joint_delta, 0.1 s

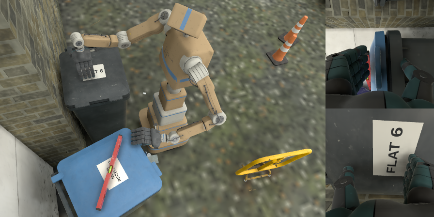R joints 55 16 61 18 -114 -81, 663 -242 1107, 0 0 -100, 0 100 0, 156, tips 0 -96 181, 43 93 184, 14 93 184, -14 93 184, -43 93 184. L joints -27 35 102 -16 19 47, 455 403 1033, 97 -24 -7, -6 2 -100, 93, tips 0 72 179, 43 -47 183, 14 -47 183, -14 -47 183, -43 -47 183. Torso joints 692. Camera 608 943 2499, -25 -43 -87, -94 32 11

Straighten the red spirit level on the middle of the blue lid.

R498499503499499501500 L498449554422453540485t500458498i500500500m500500500r500500500l500500500 T501
